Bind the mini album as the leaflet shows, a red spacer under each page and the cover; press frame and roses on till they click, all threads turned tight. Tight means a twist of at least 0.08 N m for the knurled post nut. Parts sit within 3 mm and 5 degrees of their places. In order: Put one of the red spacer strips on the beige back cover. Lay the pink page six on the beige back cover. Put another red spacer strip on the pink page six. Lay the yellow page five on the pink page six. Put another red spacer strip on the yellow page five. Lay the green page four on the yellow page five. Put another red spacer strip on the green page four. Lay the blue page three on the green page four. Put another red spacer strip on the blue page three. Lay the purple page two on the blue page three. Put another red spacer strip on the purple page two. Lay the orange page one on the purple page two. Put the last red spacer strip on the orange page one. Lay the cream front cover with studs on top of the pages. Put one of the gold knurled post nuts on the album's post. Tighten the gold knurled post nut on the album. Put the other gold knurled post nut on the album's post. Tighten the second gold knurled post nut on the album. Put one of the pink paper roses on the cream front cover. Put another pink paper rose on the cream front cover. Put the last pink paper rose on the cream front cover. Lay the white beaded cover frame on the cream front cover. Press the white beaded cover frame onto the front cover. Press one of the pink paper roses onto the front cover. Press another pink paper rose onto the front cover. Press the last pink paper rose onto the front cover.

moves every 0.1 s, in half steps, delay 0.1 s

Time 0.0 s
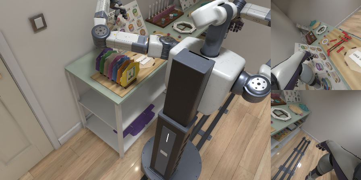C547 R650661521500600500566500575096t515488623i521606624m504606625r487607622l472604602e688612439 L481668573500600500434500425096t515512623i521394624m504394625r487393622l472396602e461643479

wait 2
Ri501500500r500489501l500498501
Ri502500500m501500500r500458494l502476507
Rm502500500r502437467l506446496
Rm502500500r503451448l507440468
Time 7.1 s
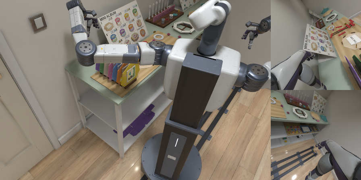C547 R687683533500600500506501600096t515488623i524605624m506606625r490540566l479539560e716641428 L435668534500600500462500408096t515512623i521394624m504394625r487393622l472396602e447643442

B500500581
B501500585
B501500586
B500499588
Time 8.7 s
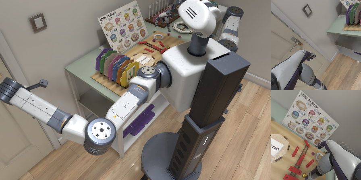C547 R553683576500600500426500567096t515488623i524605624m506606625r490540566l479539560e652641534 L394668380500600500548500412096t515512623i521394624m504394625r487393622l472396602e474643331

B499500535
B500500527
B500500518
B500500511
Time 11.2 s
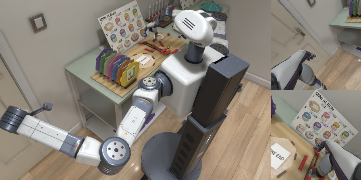C547 R535701573500600500419500559070t515505625i524589626m506590625r490540566l479539560e636654543 L399677360500600500557500418096t515512623i521394624m504394625r487393622l472396602e486652319

R495562503r500500501e494516501
R497548503
R496532501
R498516499500498500500
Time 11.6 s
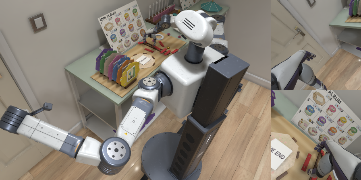C547 R534714574500600500419500559069t515505624i524589626m506589625r490540567l479539560e635658543 L399677360500600500557500418096t515512623i521394624m504394625r487393622l472396602e486652319

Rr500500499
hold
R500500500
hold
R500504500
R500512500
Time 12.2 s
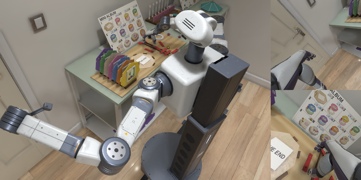C547 R534716574500600500419500558070t515505624i524589626m506589625r490540566l479539560e635659543 L399677360500600500557500418096t515512623i521394624m504394625r487393622l472396602e486652319

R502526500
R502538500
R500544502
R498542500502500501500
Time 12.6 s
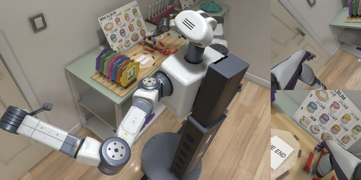C547 R534720574500600500419501558070t515505624i524589626m506589625r490540566l479539560e635661543 L399677360500600500557500418096t515512623i521394624m504394625r487393622l472396602e486652319

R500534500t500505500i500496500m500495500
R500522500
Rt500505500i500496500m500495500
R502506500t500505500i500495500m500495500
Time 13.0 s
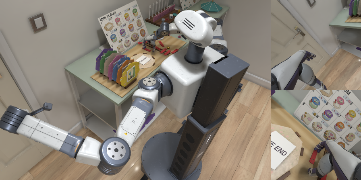C547 R534726574499600501419499558062t515509624i524586626m506586625r490540566l479539560e634664543 L399677360500600500557500418096t515512623i521394624m504394625r487393622l472396602e486652319

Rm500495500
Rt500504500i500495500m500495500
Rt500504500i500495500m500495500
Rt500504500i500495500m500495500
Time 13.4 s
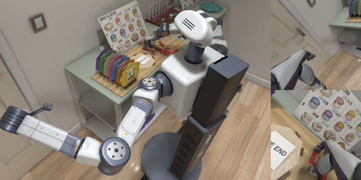C547 R534726574499600501419499558054t515513624i524582625m506582625r490540566l479539560e635664543 L399677360500600500557500418096t515512623i521394624m504394625r487393622l472396602e486652319

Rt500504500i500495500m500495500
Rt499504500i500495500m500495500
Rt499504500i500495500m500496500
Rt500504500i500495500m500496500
